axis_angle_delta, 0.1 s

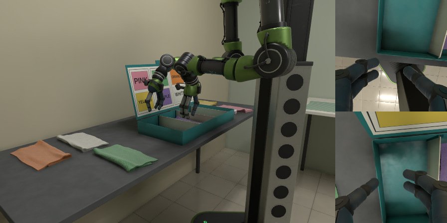R 436 -151 147, 10 -10 -99, -60 -80 2, 40, tips 0 -29 145, 12 28 146, -12 28 147. L 261 -21 148, 8 -4 -100, -59 -80 -2, 41, tips 0 30 146, 12 -28 147, -12 -28 146. Base. Camera 329 985 399, 3 -97 -23, -100 -3 0

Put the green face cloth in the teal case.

right position: 0.0 0.0 0.0; rotation: 0.25 -0.97 0.07 0.1; gripper: 4.1; thumb: 0.0 -0.1 0.0; index: 0.0 0.0 0.0; middle: 0.0 0.1 0.0
left position: 0.0 0.0 0.0; rotation: 0.25 -0.97 0.00 0.1; gripper: 4.1; thumb: 0.0 0.0 0.0; index: 0.0 -0.1 0.0; middle: 0.0 0.0 0.0
base: 3.6 5.1 0.1
